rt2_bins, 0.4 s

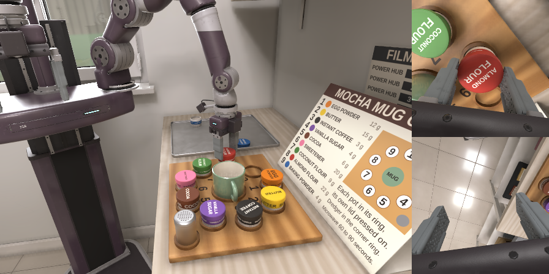R 346 -59 330, 0 0 -100, 0 100 0, 94. L 380 384 78, 0 0 -100, -12 99 0, 58. Base. Camera 893 -67 436, -74 54 -41, 61 79 -5

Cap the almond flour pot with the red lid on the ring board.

0 127 128 128 128 128 128 0 129 127 128 128 128 128 125 128 128 128
